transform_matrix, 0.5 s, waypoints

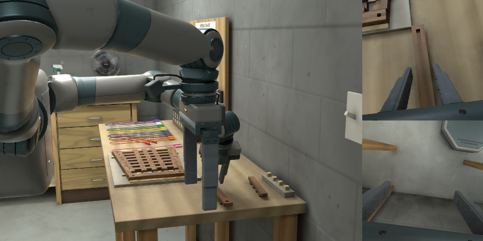R 429 -424 263, 0 0 -100, 0 100 0, 128. L 651 247 44, 0 50 -87, 100 1 0, 42. Base. Camera 235 -1193 550, 20 96 -19, 98 -21 -1
right matrix: -1.000 -0.001 -0.002 0.429 -0.001 1.000 0.003 -0.424 0.002 0.003 -1.000 0.263; gripper: 0.128
left matrix: -0.005 1.000 -0.002 0.651 0.866 0.005 0.501 0.247 0.501 0.001 -0.866 0.044; gripper: 0.042
base: 0.000 0.000 0.000

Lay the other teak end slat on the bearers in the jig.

right matrix: -1.000 -0.001 -0.001 0.429 -0.001 1.000 0.002 -0.424 0.001 0.002 -1.000 0.263
left matrix: -0.004 1.000 -0.002 0.651 0.865 0.005 0.503 0.247 0.503 0.000 -0.865 0.030; gripper: 0.002
